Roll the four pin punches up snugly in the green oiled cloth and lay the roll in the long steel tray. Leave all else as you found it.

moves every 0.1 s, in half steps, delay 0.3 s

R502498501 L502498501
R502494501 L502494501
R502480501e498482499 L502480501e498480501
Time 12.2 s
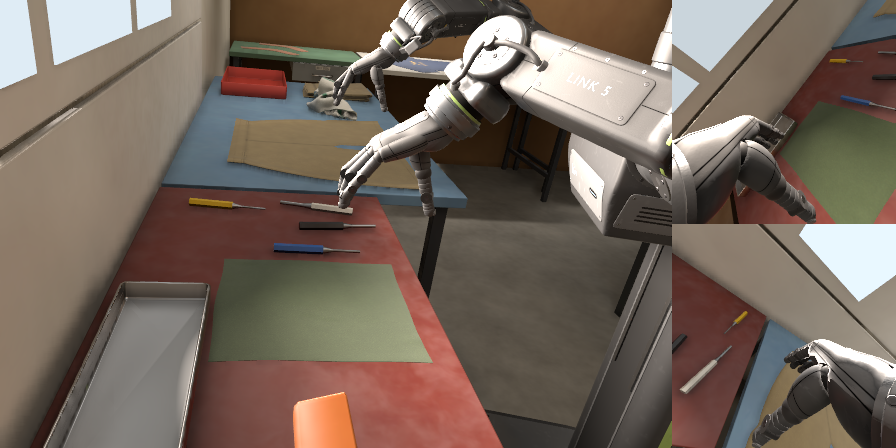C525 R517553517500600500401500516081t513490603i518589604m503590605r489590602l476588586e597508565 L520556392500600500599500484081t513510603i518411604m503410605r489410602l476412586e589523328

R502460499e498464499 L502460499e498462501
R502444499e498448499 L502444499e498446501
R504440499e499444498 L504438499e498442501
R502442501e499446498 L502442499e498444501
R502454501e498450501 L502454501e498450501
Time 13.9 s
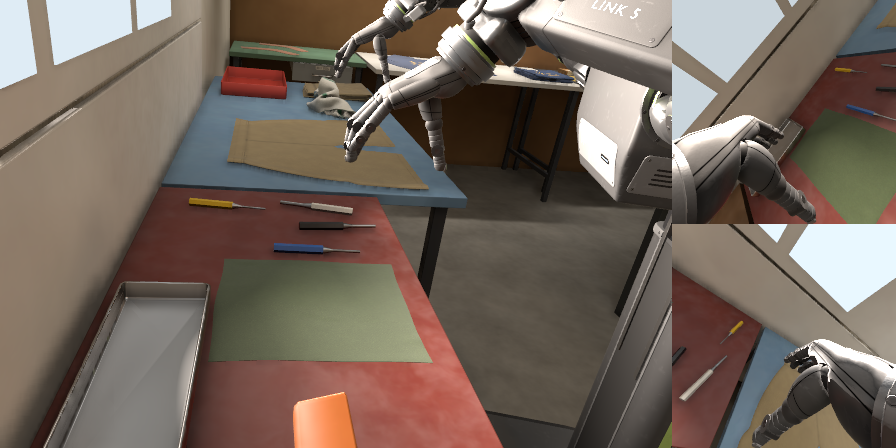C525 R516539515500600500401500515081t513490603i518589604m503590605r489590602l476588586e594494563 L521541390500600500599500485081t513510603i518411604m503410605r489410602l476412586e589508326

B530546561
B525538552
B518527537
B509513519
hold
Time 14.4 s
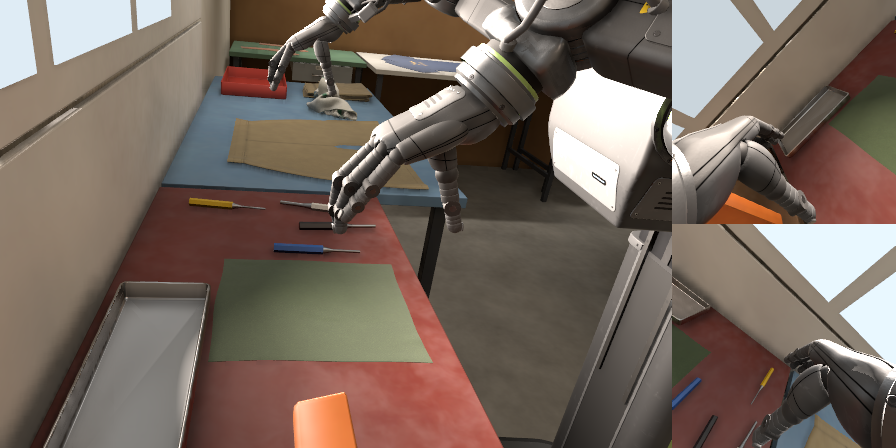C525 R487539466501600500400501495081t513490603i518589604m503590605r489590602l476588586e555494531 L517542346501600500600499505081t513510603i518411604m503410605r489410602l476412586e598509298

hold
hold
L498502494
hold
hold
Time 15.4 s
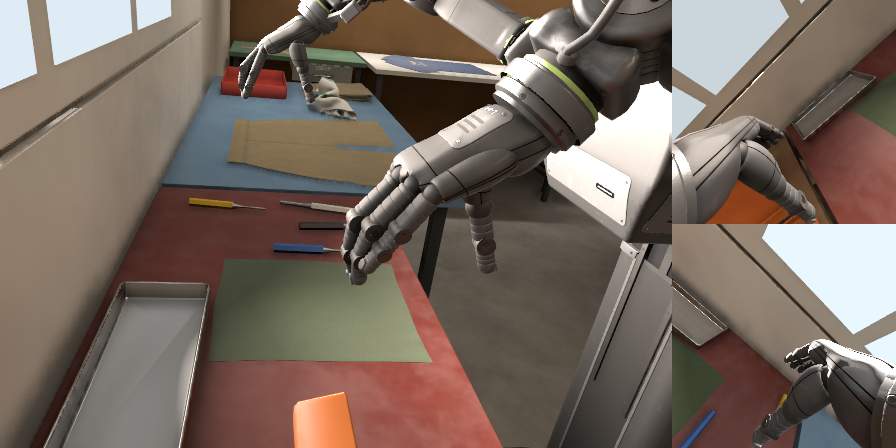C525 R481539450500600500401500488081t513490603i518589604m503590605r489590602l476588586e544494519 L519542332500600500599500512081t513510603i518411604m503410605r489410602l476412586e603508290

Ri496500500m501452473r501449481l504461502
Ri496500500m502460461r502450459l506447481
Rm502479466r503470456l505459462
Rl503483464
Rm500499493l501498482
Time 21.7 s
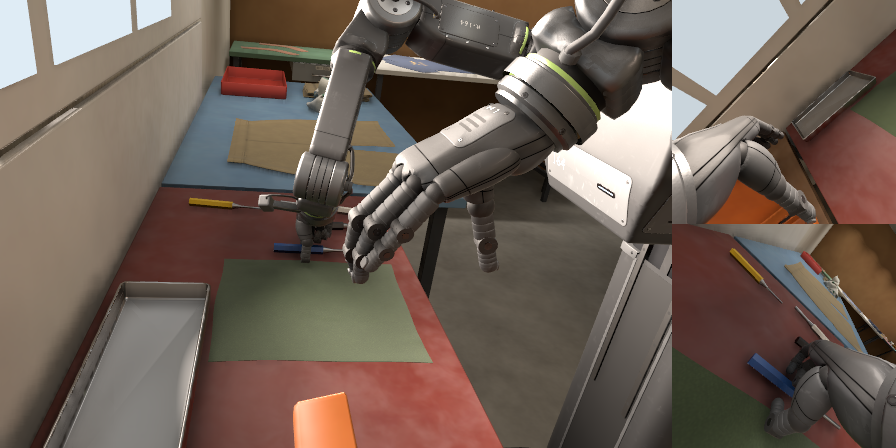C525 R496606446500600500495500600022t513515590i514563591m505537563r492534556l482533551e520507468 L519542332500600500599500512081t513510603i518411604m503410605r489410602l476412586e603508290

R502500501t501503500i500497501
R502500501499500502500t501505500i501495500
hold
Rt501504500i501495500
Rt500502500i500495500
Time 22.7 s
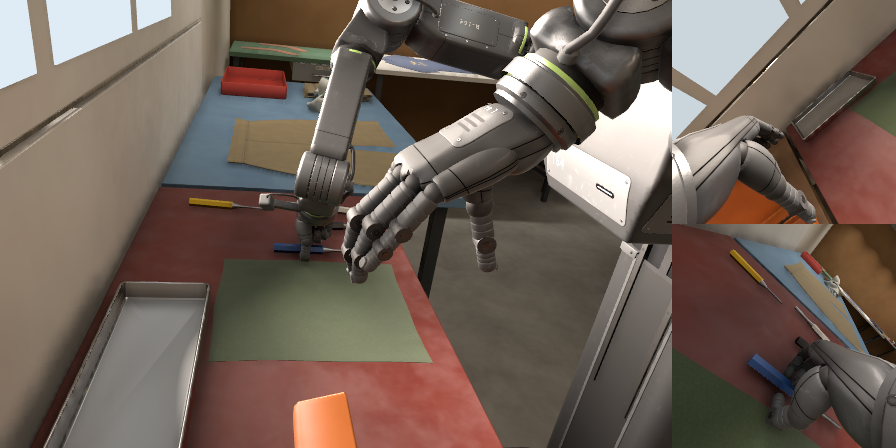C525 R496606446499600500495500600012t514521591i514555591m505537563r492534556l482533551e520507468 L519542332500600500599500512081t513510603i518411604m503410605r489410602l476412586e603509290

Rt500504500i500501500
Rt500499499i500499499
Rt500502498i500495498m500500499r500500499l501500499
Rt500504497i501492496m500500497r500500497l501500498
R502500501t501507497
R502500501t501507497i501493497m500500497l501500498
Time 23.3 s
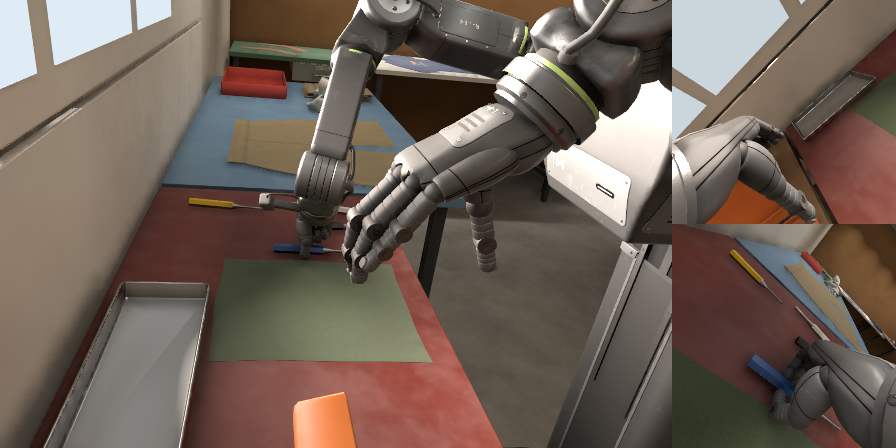C525 R496605446499600500495500600007t514525591i515551592m505537563r492534556l482533551e520507468 L519542332500600500599500512081t513510603i518411604m503410605r489410602l476412586e603509290

R502502501m500500497r500500498l500500498
Rt501507498r500500498
R501502502m500500497r500500498l500500498
hold
Rm500500497r500500498l500500498
hold
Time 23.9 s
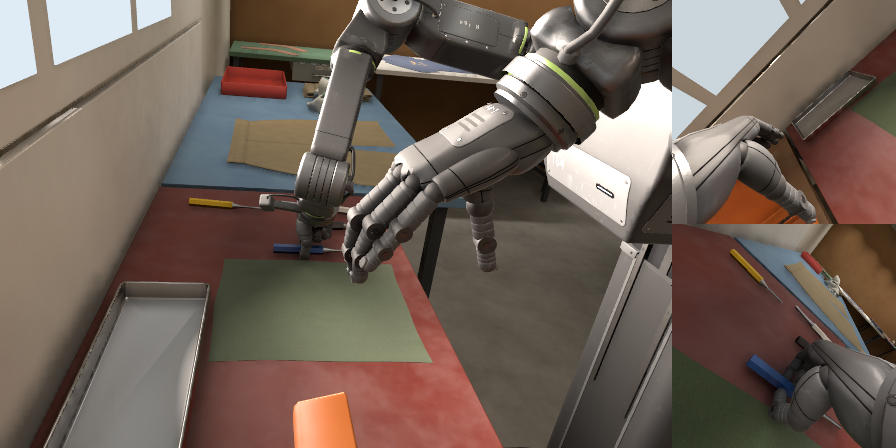C525 R496606446499600500495500600004t515526590i515549591m505537557r492534552l482533547e520507468 L519541332500600500599500512081t513510603i518411604m503410605r489410602l476412586e603509290

hold
R501488502m500501498r500501498l500501498
R501476502
R501450498
R504432491500494500500t501508496i501493497r500501499l500501499
R504438474500474500500
R503462458500452500500
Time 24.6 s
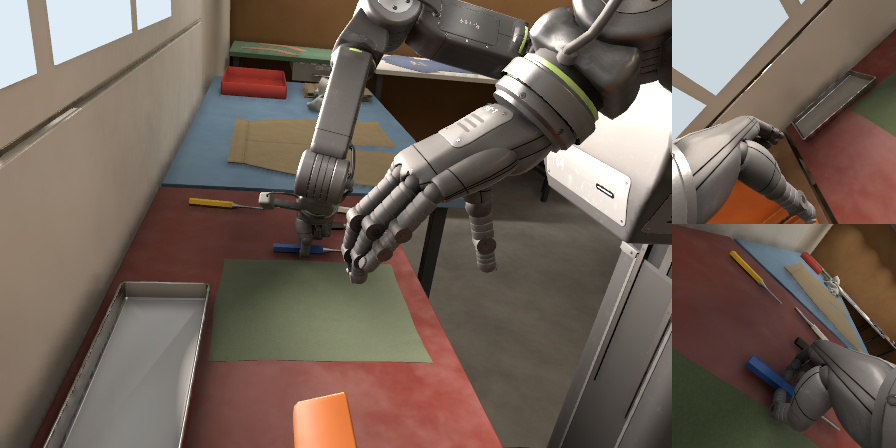C525 R496604446499600500495500600004t515526590i515548591m505537553r492534548l482534544e520506468 L519542332500600500599500512081t513510603i518411604m503410605r489410602l476412586e603508290

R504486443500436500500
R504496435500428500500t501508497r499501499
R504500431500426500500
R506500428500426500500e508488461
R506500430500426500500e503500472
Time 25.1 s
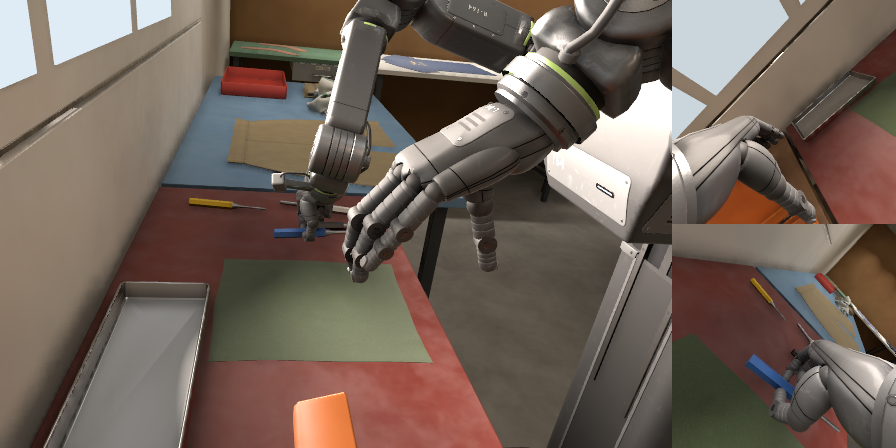C525 R496594439499600500472500596004t515526590i515548591m505538553r492535548l482535543e522498467 L519541332500600500599500512081t513510603i518411604m503410605r489410602l476412586e603509290

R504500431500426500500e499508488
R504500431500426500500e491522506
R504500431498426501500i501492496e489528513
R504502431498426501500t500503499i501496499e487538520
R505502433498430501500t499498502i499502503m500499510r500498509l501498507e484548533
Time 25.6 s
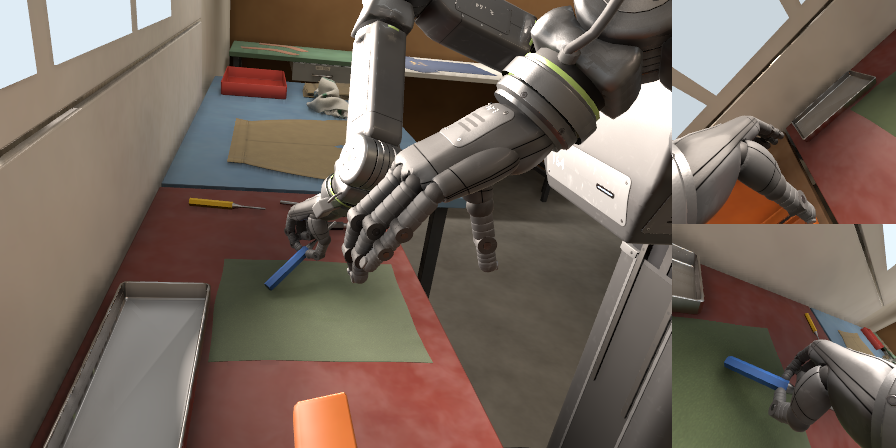C525 R497595424500600501425500566003t515527590i515548591m505538553r491536547l482535543e523497460 L519541332500600500599500512081t513510603i518411604m503410605r489410602l476412586e603508290

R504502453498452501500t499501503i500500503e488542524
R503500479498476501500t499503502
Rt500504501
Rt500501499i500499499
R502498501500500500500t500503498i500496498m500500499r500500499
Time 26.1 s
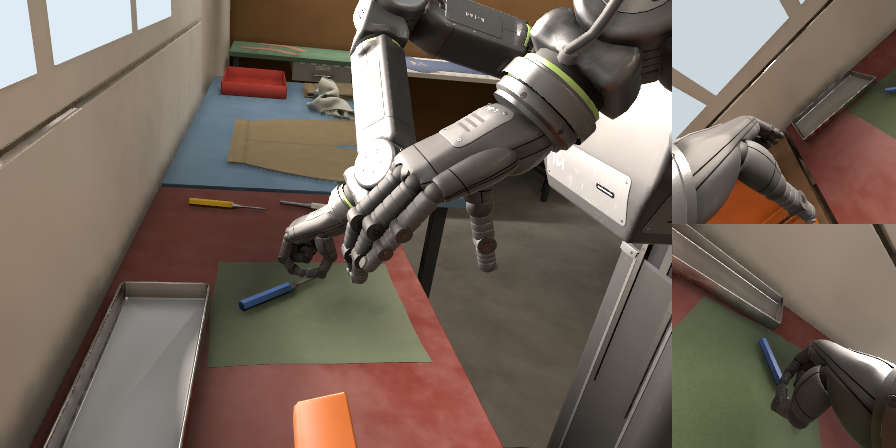C525 R497595409500600501402500519000t515532590i516543591m505536560r491534553l482533548e521505464 L519542332500600500599500512081t513510603i518411604m503410605r489410602l476412586e603508290

R499494502500506500500t500500499i500500499
R492488502500514500500t500491500i499510500
R482480503500530500500t499484501i498518500m500500501r500500501
R474474503500544500500t499484500i498516500
R468480502500556500500i498512500e505498464
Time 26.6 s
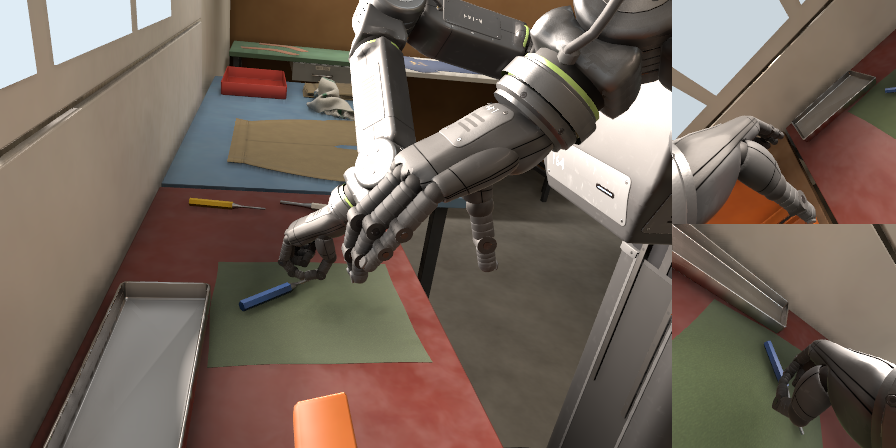C525 R497595408500600501402500518000t514533590i516543592m505536561r491534555l482533550e520506465 L519542332500600500599500512081t513510603i518411604m503410605r489410602l476412586e603508290

R466492503500560500500t500495500e507500448
R468508502501558502500t500498500e508506444
R471516501501550502500e505518449
R480520501501538502500e502528467
R484516502498528501500e497532482
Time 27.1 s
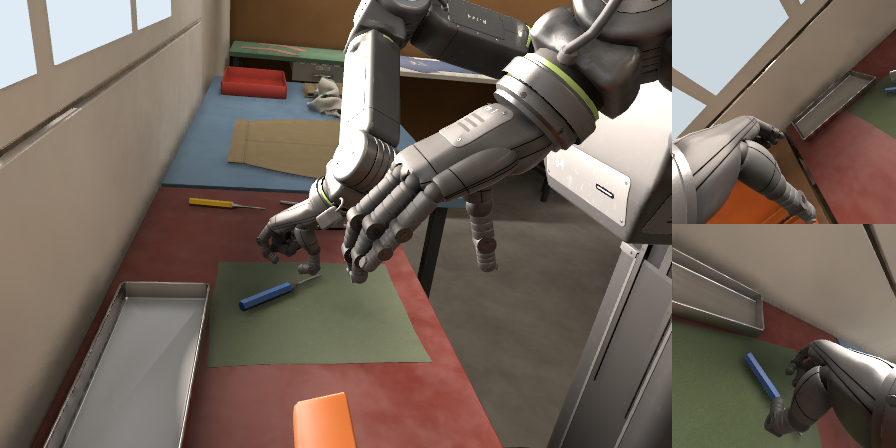C525 R490592408501600500414500552021t513516591i513563592m505536562r491534556l482533550e521505459 L519542332500600500599500512081t513510603i518411604m503410605r489410602l476412586e603509290

R493510504498516501500e496526493
Re498514499
hold
hold
hold
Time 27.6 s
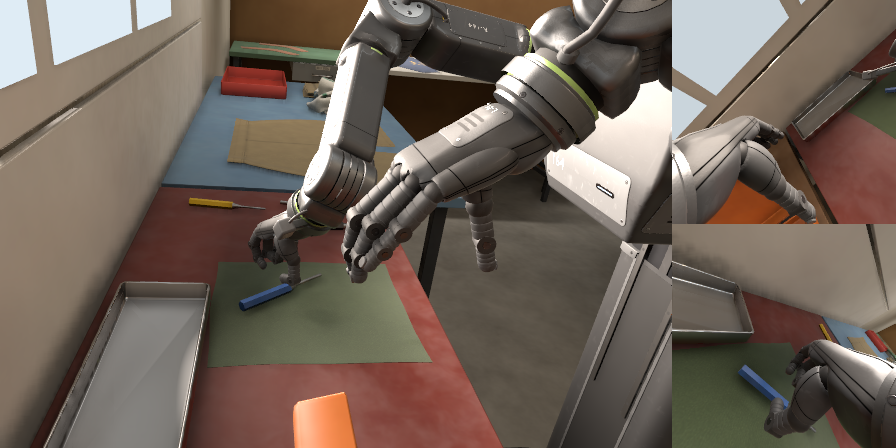C525 R486595408501600500430500571022t513516591i513563592m505536562r491534556l482533550e521510453 L519541332500600500599500512081t513510603i518411604m503410605r489410602l476412586e603508290

R501512504500506500500
R503528505500512500500
R503536505500514500500
R505534505501512502500
R503528503501508502500
R503522503
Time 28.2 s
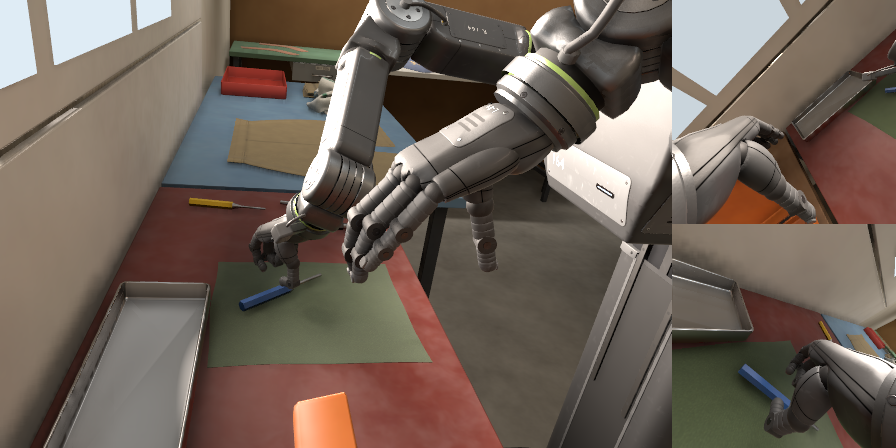C525 R486597409500600500432500573022t513516591i513563592m505536562r491534556l482533550e521512452 L519541332500600500599500512081t513510603i518411604m503410605r489410602l476412586e603508290

R501518504
R502516501
R502512501
hold
hold
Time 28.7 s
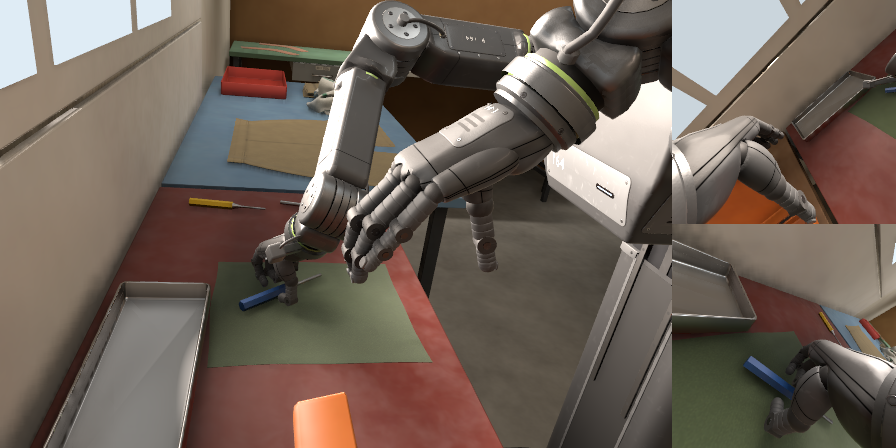C525 R487603409500600500436500577022t513516591i513563592m505536562r491534556l482533550e521517450 L519542332500600500599500512081t513510603i518411604m503410605r489410602l476412586e603508290

hold
Rt500503500i500497500
Rt501505500i501495500
Ri501495500
Ri501495500
Rt500502500i500495500
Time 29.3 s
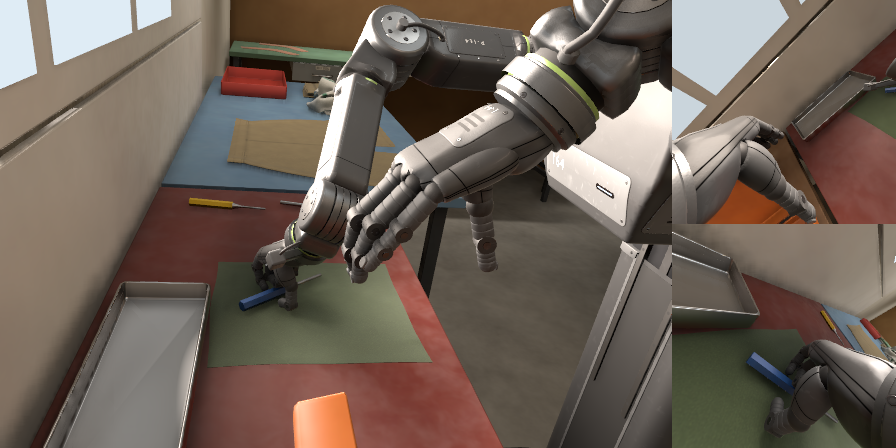C525 R487605409500600500436500577020t513517591i514562592m505536562r491534556l482533550e521518450 L519542332500600500599500512081t513510603i518411604m503410605r489410602l476412586e603508290

Ri500495500
Rt500502500i500495500
Rt500503500i500500499
Rt501504500i500502500
Rt501504500i500502500
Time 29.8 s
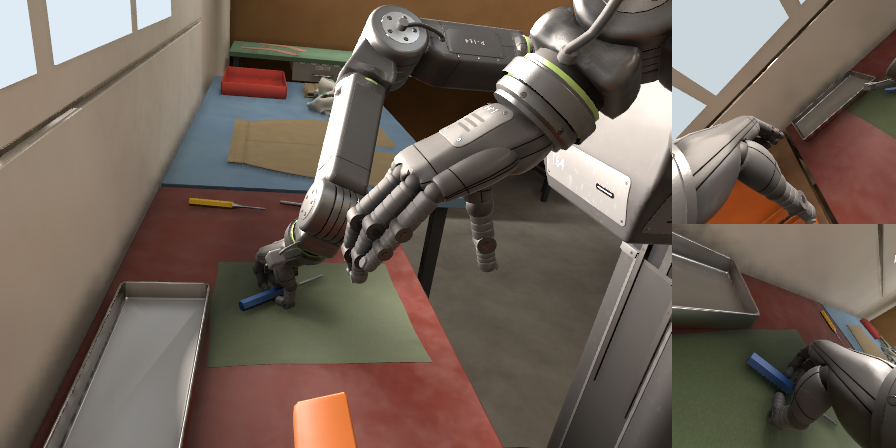C525 R487605409500600500436500577011t514521591i514554592m505536562r491534556l482533550e521518450 L519542332500600500599500512081t513510603i518411604m503410605r489410602l476412586e603508290

Rt500504500
hold
Rt500500499i500497499r500500499
Rt501502498i501494498m500500498r500500498l500500499
Rt500505497i501492497m500500497r500500497l500500498
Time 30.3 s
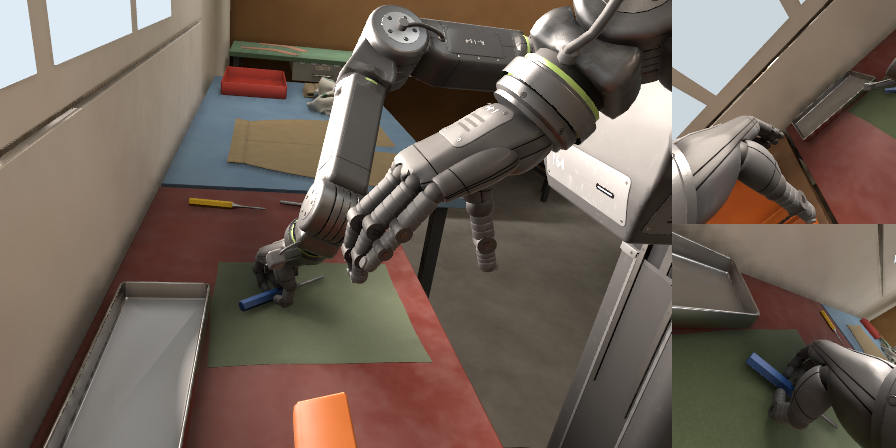C525 R487605409500600500436500577007t515526591i515555592m505536562r491534556l482533550e521518450 L519542332500600500599500512081t513510603i518411604m503410605r489410602l476412586e603508290

Rt500506497
Rt500506497i501494497m500500497r500500498l501500498
Rt501506498m500500497r500500498l501501498
Rr500500498
Ri501493497m500500497r500500498l500500498
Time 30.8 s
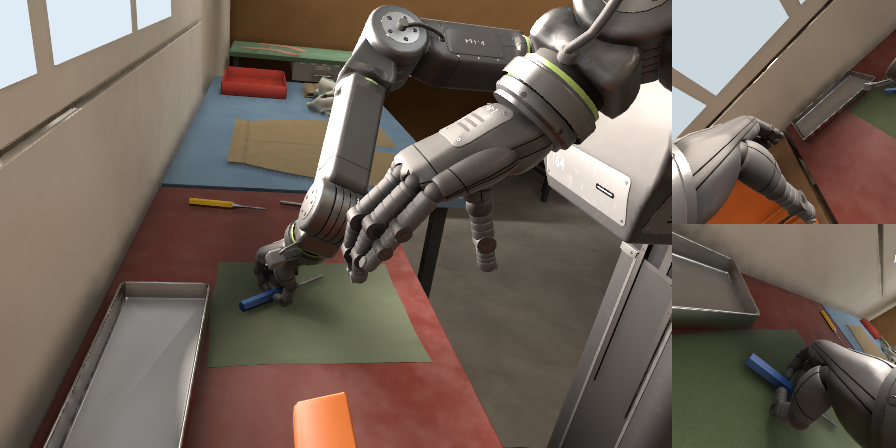C525 R487605409500600500436500577004t515528589i515551591m505536560r491534553l482533548e521518450 L519542332500600500599500512081t513510603i518411604m503410605r489410602l476412586e603508290

Rt501503499i501496499r500500498l500500498
hold
R501498502
R502490501
R502480501
R506474500500492500500
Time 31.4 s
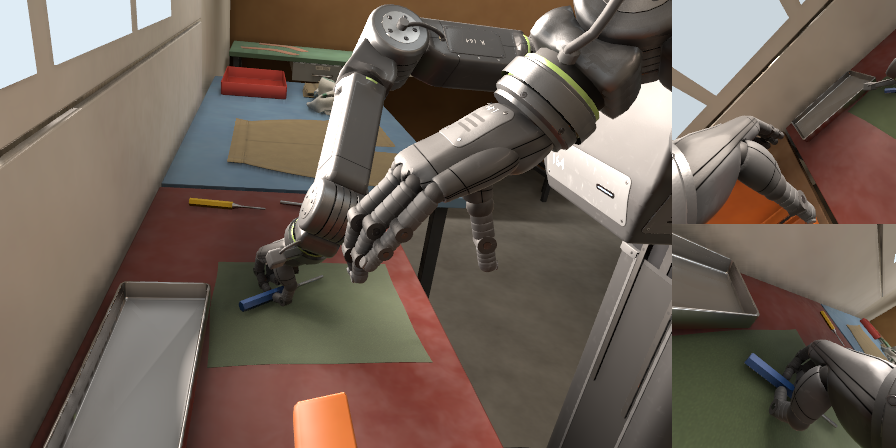C525 R487605409500600500436500577003t515528590i515551591m506536555r491534550l482534545e521518450 L519542332500600500599500512081t513510603i518411604m503410605r489410602l476412586e603508290

R510472497500482500500t500505498i500495498m500501501r500501500l500500501e498482515
R516478490500466500500
R521488484500452500500t500506498i501494498m500501499r500501499l500501500
R524496481499442498500t500507497i501493497l500501499
R526498481500438500500
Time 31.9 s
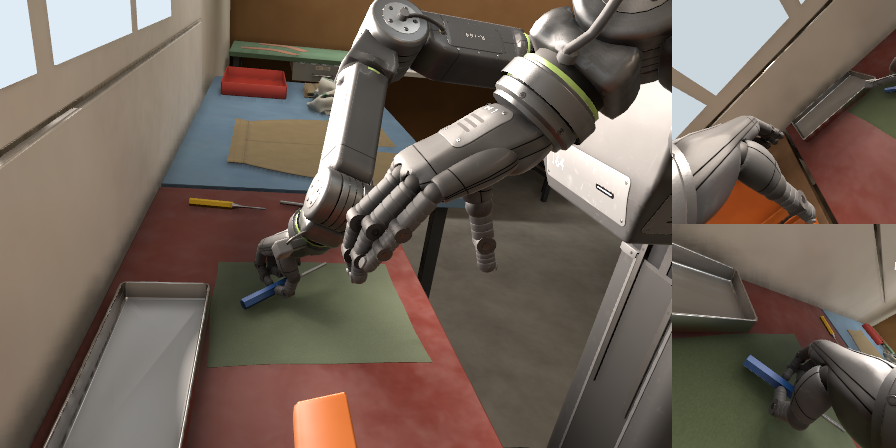C525 R487601408500600500431499573003t515528590i515551591m506537556r492534550l482534545e521515451 L519542332500600500599500512081t513510603i518411604m503410605r489410602l476412586e603508290

R526498483500438500500t500508497i501492496m500500498r500501498l500500498
R528498482500438500500e496492526
R528498482499438498500e492510539
R528498480498438499500e488528551
R524498481498440499500e489534559
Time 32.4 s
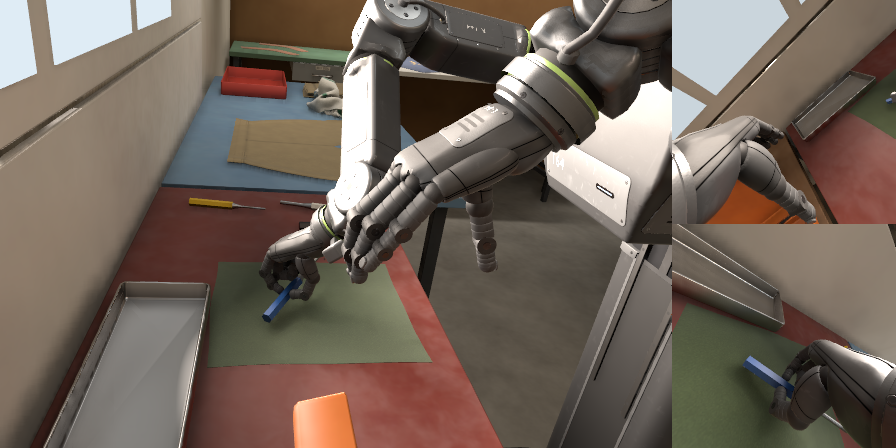C525 R492600404500600501407499536003t515528591i515551592m506538554r492535548l482535544e521511455 L519542332500600500599500512081t513510603i518411604m503410605r489410602l476412586e603508290

R521502484498446501500e491542552
R516510490498460501500e494546539
R513520493498476501500e496542524
R508524498498488501500e498536509
R504524501500496500500e499526498
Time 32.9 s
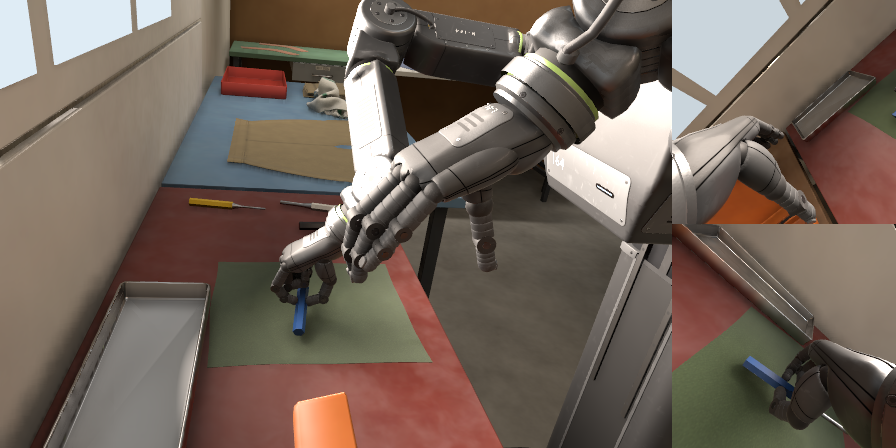C525 R498600399500600501400500492003t515528591i515550592m506538553r492536547l481534543e519515465 L519542332500600500599500512081t513510603i518411604m503410605r489410602l476412586e603508290

hold
R501506502
hold
hold
R501498502
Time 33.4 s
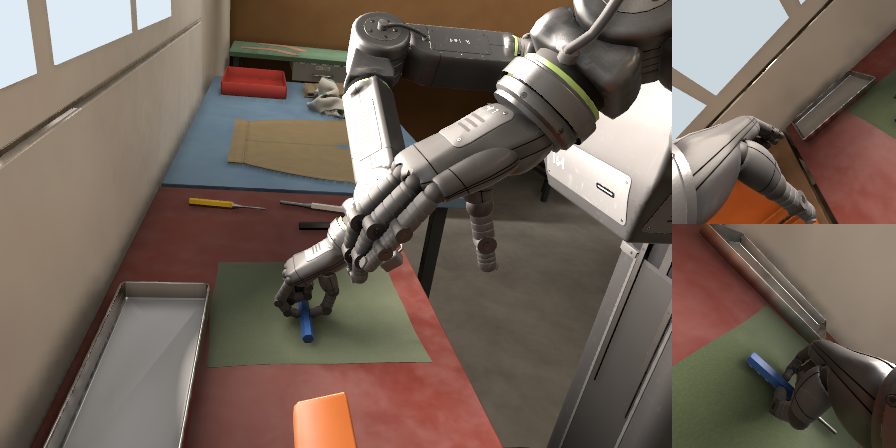C525 R499604399500600500401500485003t515528591i515550592m506538553r492536547l481534543e519521467 L519542332500600500599500512081t513510603i518411604m503410605r489410602l476412586e603508290

hold
hold
R502500501
Rt500507497i501493497l500501500
Rt500503499i500497499
R503502503t500499500i500501500l500499500
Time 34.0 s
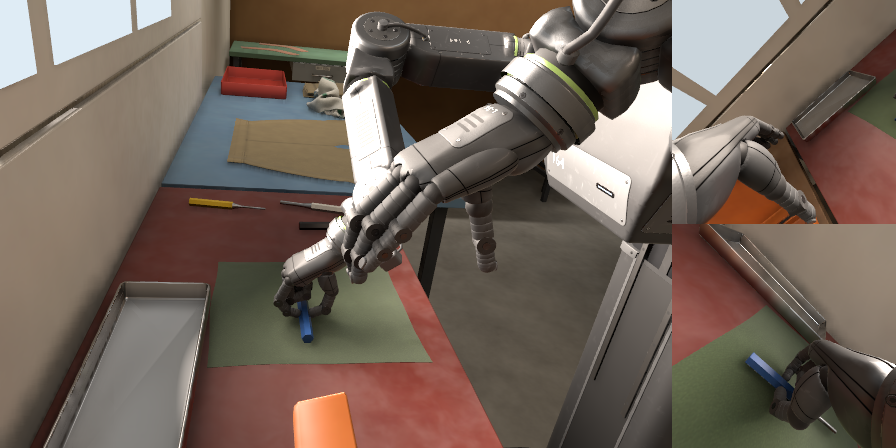C525 R498604399500600500401500485003t515528591i515550592m506538553r492536547l481534543e519521468 L519542332500600500599500512081t513510603i518411604m503410605r489410602l476412586e603508290

Rl500499500
Rt500498500i500502500
R501502502t500497500i500502500
Rt500495501i499505500
Rt499490500i498511499m500499504r500499504l501500501
Rt499491499m500500505r500499503l501499504
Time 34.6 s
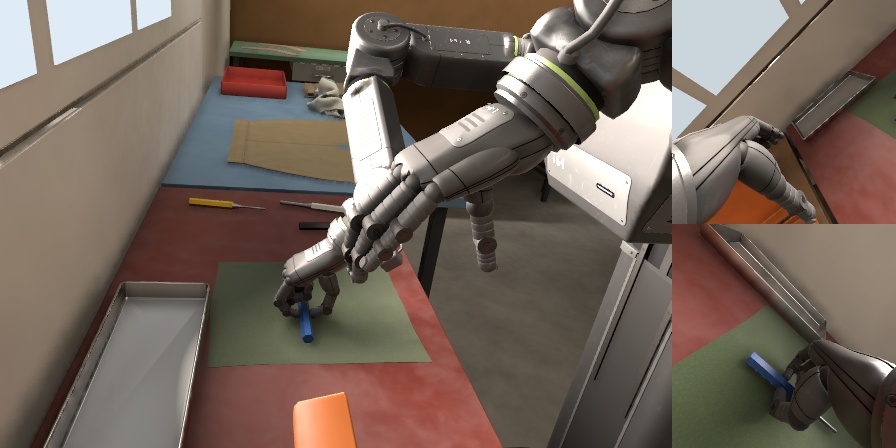C525 R499604399500600500401500485005t515527591i515552592m506538553r492536547l481534543e519521468 L519542332500600500599500512081t513510603i518411604m503410605r489410602l476412586e603508290

Rt499492499i499507500m500500506r500498504
Rt500497500m500500505r500499504
Rt500499500m500499504l500500504
Rr500501503
Rm500500502r500500502l501499502
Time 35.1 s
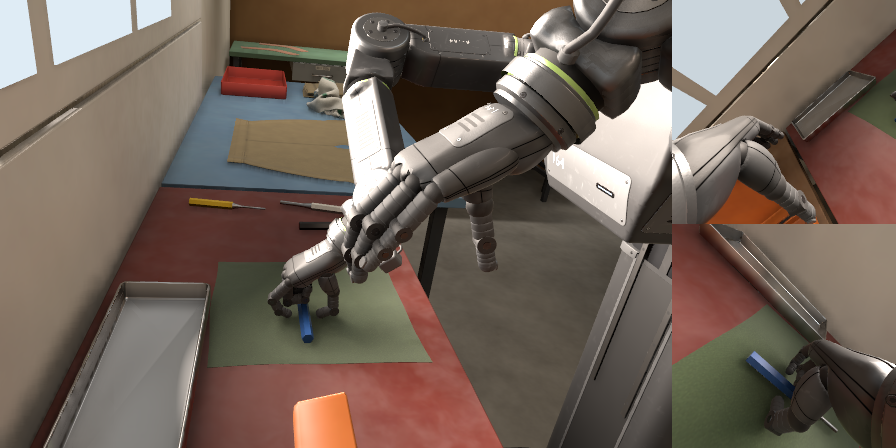C525 R498605399500600500401500485021t514516590i514563591m506537558r492534551l482533546e519522467 L519542332500600500599500512081t513510603i518411604m503410605r489410602l476412586e603508290

R502496501l500500501
R502488501
R502478501
R501460504
R501442504
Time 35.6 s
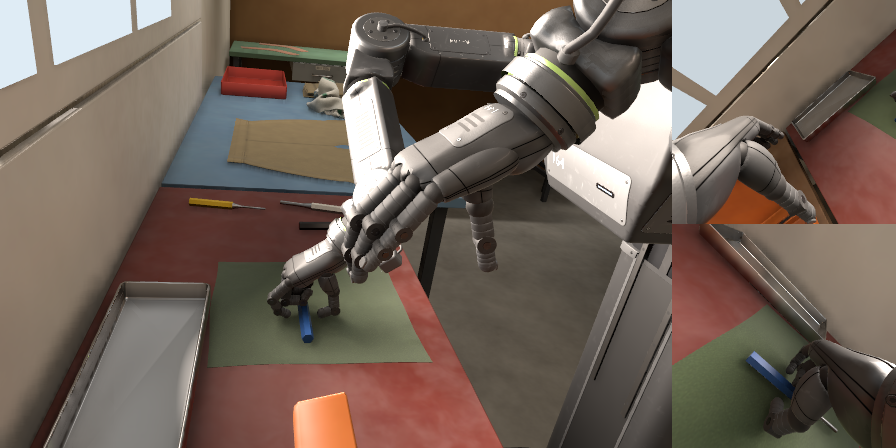C525 R498605399500600500401500485022t514515590i513564592m506537562r492534555l482533550e519522467 L519542332500600500599500512081t513510603i518411604m503410605r489410602l476412586e603508290

R501438502
R502448501
R502468501
hold
hold
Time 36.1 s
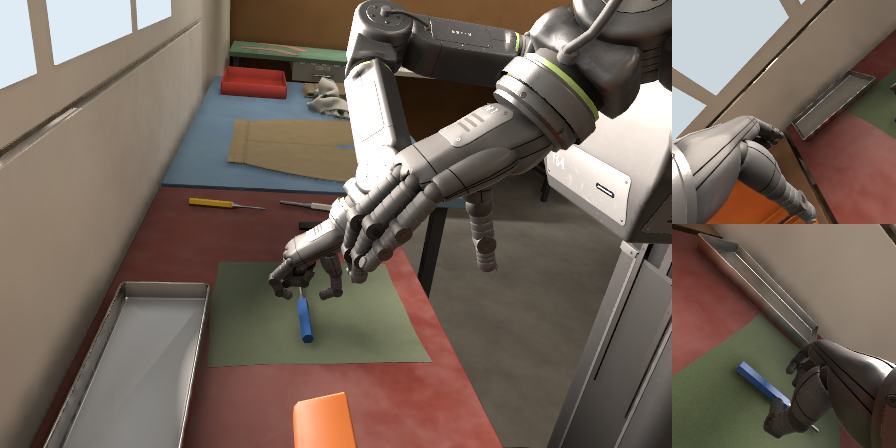C525 R498596399500600500401500485022t514515590i513564592m506537562r492534555l482533550e519516469 L519542332500600500599500512081t513510603i518411604m503410605r489410602l476412586e603508290

hold
hold
R502500501499500498500
R507502502498502494500
R514506505495506487500
R523510508492508479500e500502508
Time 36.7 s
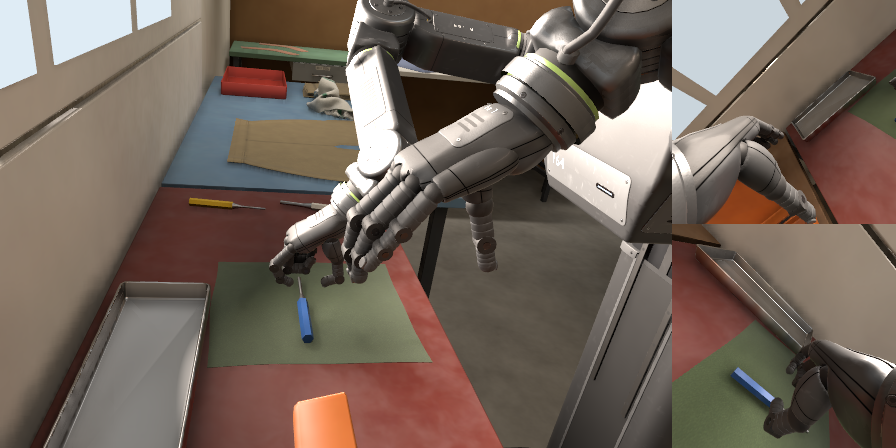C525 R499592399500600500401500485022t514515590i513564592m506537562r492534555l482533550e519513470 L519542332500600500599500512081t513510603i518411604m503410605r489410602l476412586e603508290

R533514508490512470500e500498516
R543514507485516460500e501500518
R551512505481522451500e501504527
R558508499477526442500e501506529
R564498491471530435500e502506532
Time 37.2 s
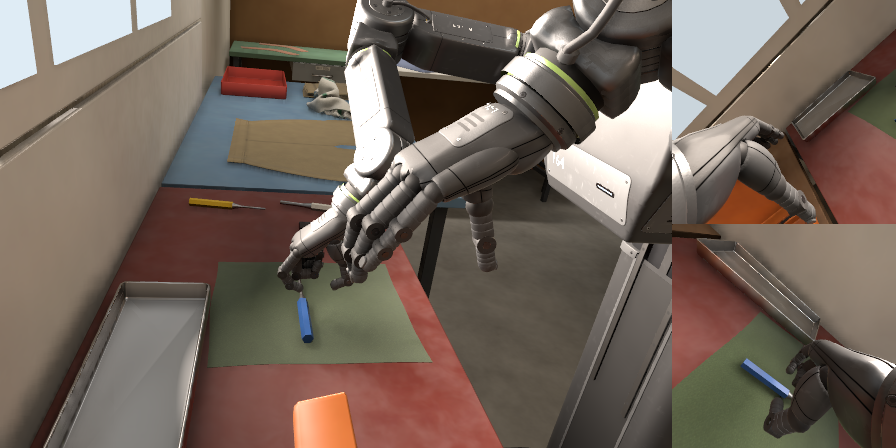C525 R503594399514599495401513490022t514515590i513564592m506537562r492534555l482533550e519513472 L519542332500600500599500512081t513510603i518411604m503410605r489410602l476412586e603508290

R566484485465536431500e502512541
R564468475458544426500e504512547
R553450467452552421500e505512544
R537432459448560419500e508510547
R514412457445568415500e510514555
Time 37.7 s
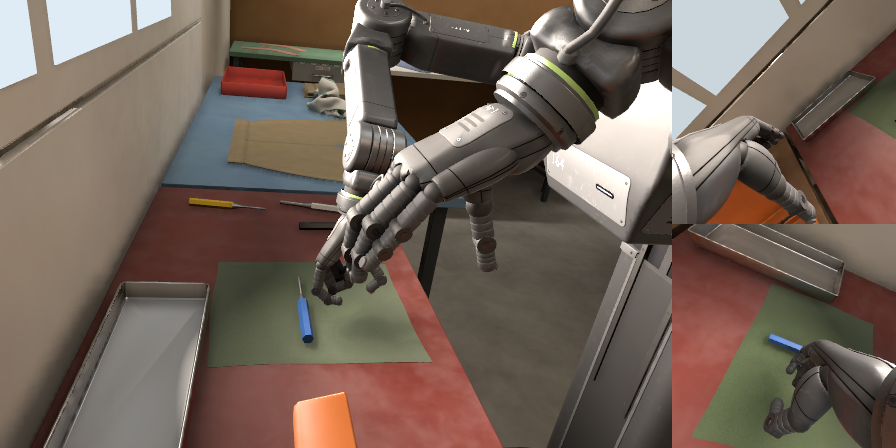C525 R517594397551580469417555504022t514515590i513564592m506537562r492534555l482533550e519515478 L519541332500600500599500512081t513510603i518411604m503410605r489410602l476412586e603509290

R485398458443576416500e512514555
R452388467441586416500e515514556
R416388481441594416500e518516559
R385392503443602416500e521518565
R357406531447608415500e523522562
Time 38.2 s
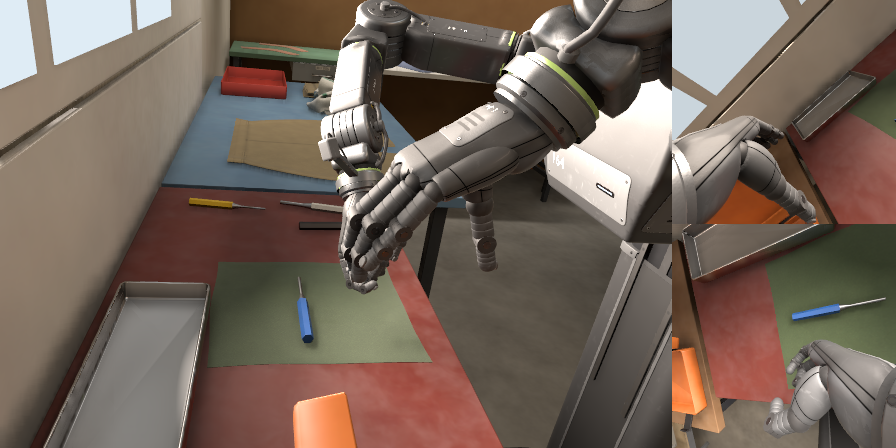C525 R522575386555521419467594502022t514515590i513564592m506537563r492534555l482533550e521516489 L519542332500600500599500512081t513510603i518411604m503410605r489410602l476412586e603508290

R341430563453612415500e525522564 Le500490500
R334458593459616414500e528520561 Le500494500
R341490620466616412500
R360518644474612408500
R387546660479608404500e534516557
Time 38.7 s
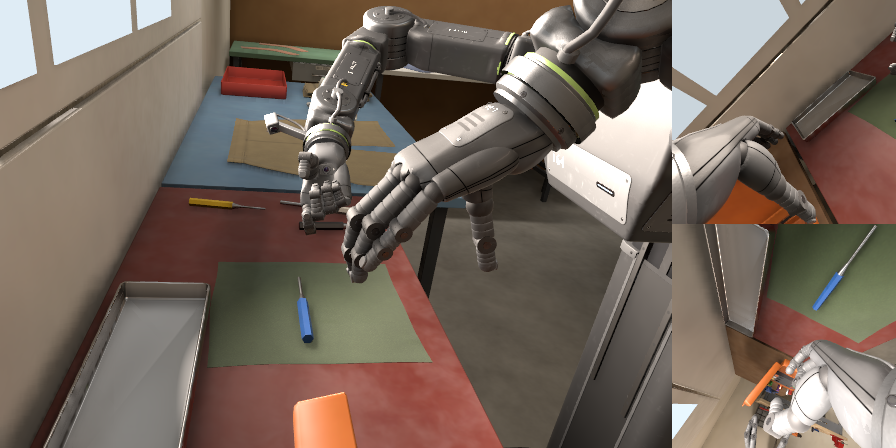C525 R492553389476472407518593467022t514515590i513564592m506537563r492534555l482533550e525519502 L519542332500600500599500512081t513510603i518411604m503410605r489410602l476412586e603508290

R419566670483604403500e536516557
R456584673489596402500e539518556
R493590669492588401500e541510553
R528588660494578400500e542504551
R557578646495568402500e544500548
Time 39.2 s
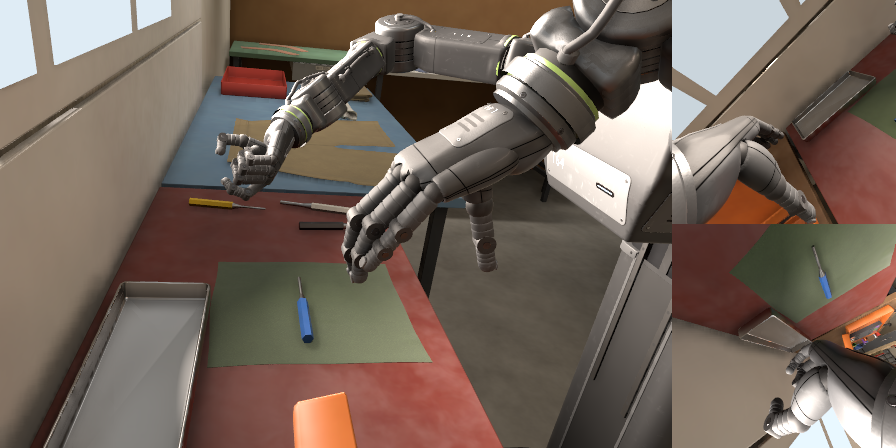C525 R463562423407505463531564430022t514515590i513564592m506537563r492534555l482533550e533522514 L519542332500600500599500512081t513510603i518411604m503410605r489410602l476412586e603508290

R581566626494558405500
R596550605493548409500
R603534585490538414500
R605516568485530419500
R600502550483522428500
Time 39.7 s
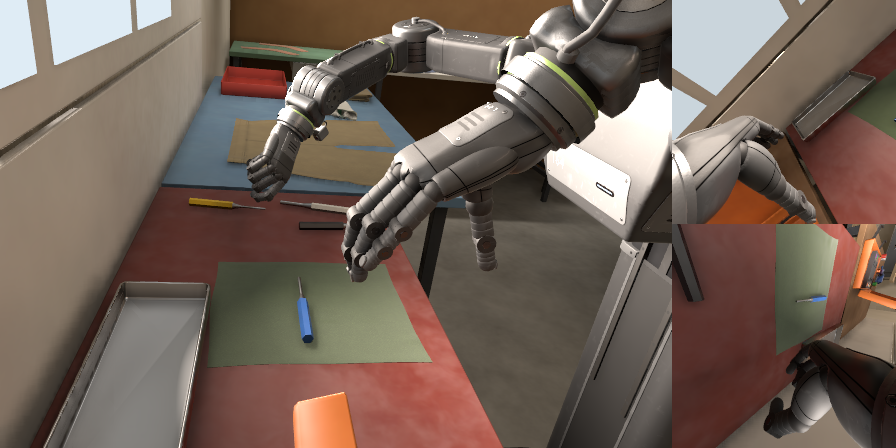C525 R472581457428568509525538411022t514515590i513564592m506537563r492534555l482533550e543523526 L519541332500600500599500512081t513510603i518411604m503410605r489410602l476412586e603508290

R592492536483516436500
R581486526483512444500e526496520
R567482518484508455500
R553480513486506462500
R541482508489504472500
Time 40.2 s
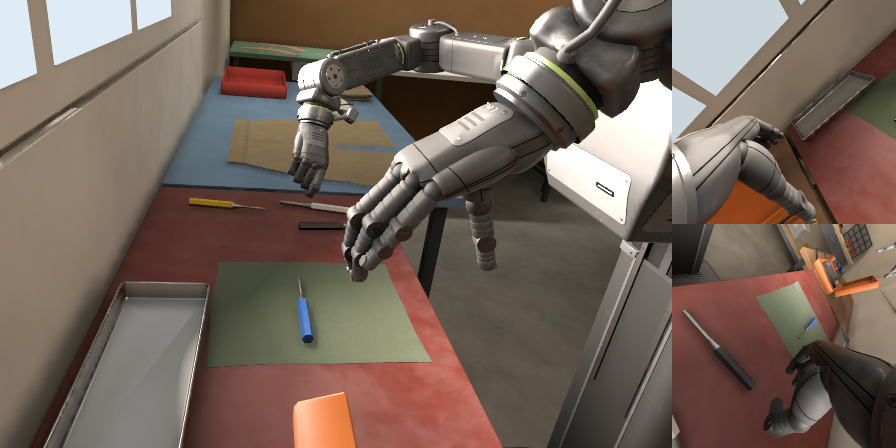C525 R495585470476597509522514403022t514515590i513564592m506537563r492534555l482533550e552523533 L519541332500600500599500512081t513510603i518411604m503410605r489410602l476412586e603508290

R528488505491502482500
R515494502
hold
hold
R502512499
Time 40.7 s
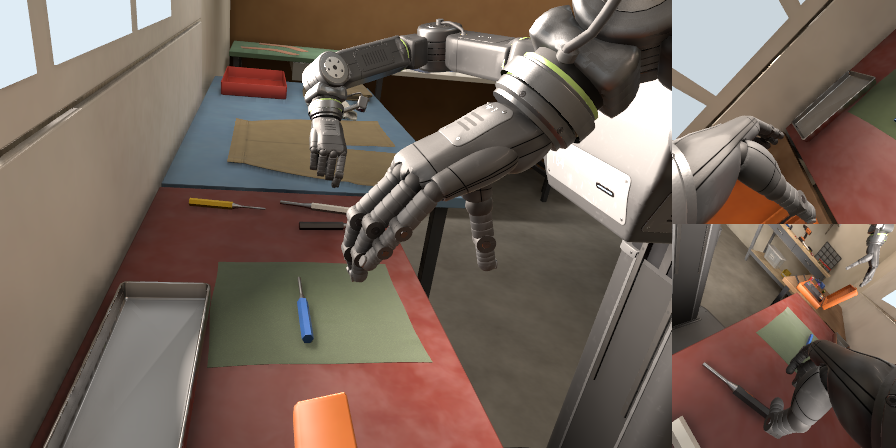C525 R505581472499600500520500402022t514515590i513564592m506537563r492534555l482533550e557523536 L519541332500600500599500512081t513510603i518411604m503410605r489410602l476412586e603508290

R502524499
R502536501
R502540501
R502542501
R502542499
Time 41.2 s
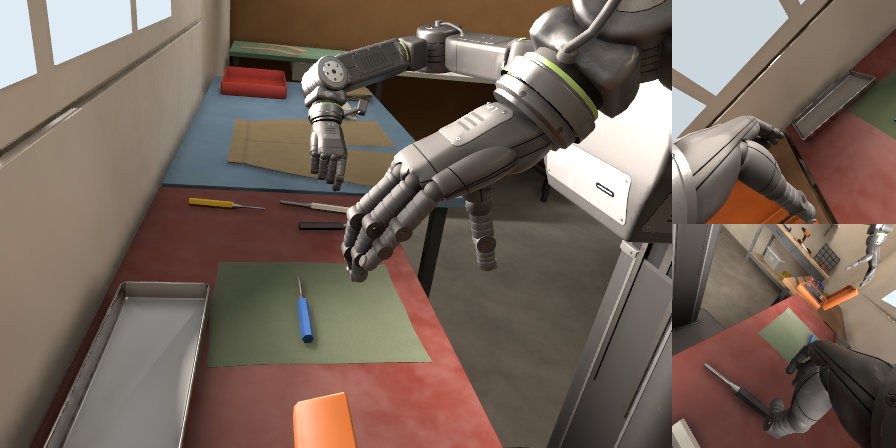C525 R506584472500600500520500402022t514515590i513564592m506537563r492534555l482533550e557523536 L519541332500600500599500512081t513510603i518411604m503410605r489410602l476412586e603508290

R502538499502500499500
R502532499
R502520499
hold
hold
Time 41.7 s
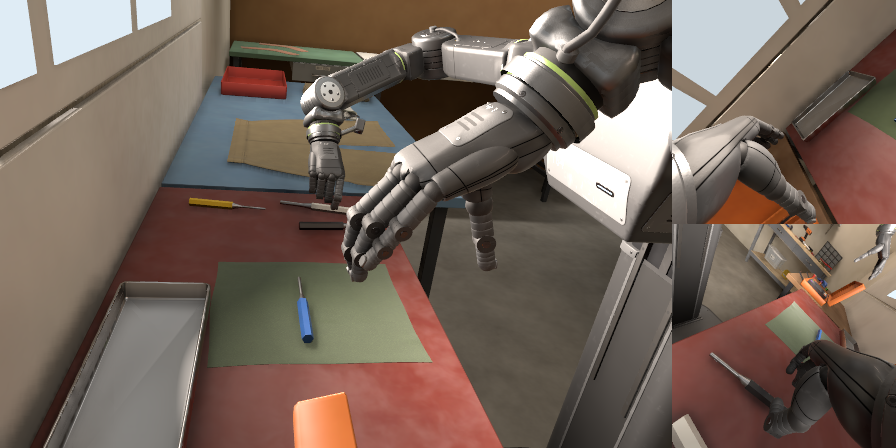C525 R506593472500600500520500402022t514515590i513564592m506537563r492534555l482533550e555526535 L519541332500600500599500512081t513510603i518411604m503410605r489410602l476412586e603508290

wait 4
R502498499
hold
hold
R504514501
R507528502e495500497
R507538504
R505536505
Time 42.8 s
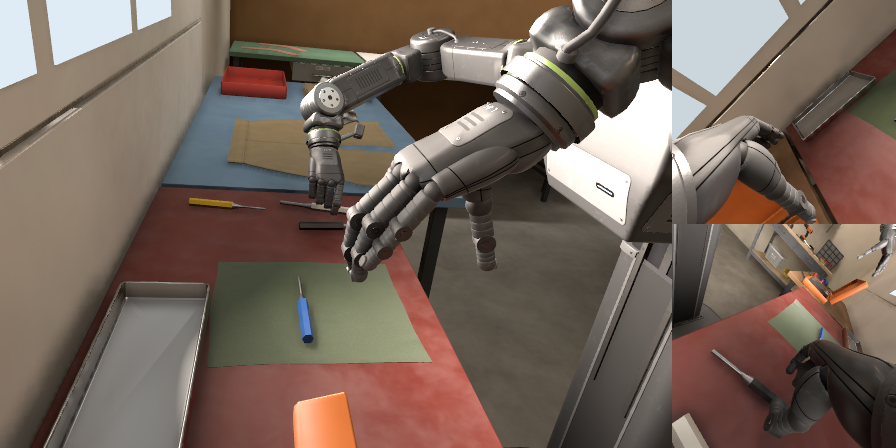C525 R506595472500600501520501402022t514515590i513564592m506537563r492534555l482533550e555527535 L519541332500600500599500512081t513510603i518411604m503410605r489410602l476412586e603508290

R505530503
R504524501
R502520499
R502516499
R502510499
